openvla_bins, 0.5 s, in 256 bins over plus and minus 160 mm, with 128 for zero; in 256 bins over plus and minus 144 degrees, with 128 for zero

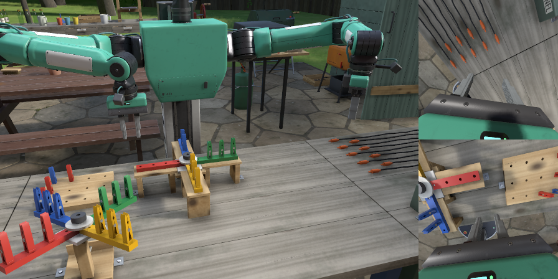R -240 -17 976, 1 89 45, -97 11 -19, 29. L 457 -91 1007, 1 89 45, -42 41 -81, 68. Base. Camera 566, -1 -90 -44

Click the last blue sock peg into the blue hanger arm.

36 154 114 128 128 128 67 128 128 128 128 128 128 157 128 128 128
